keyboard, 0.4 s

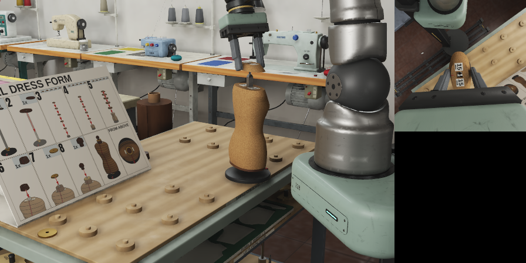R 125 195 1270, 15 94 -31, -91 1 -41, 49. Base. Camera 492, 0 27 96, 100 1 0

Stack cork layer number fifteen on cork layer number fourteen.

> f26 x8
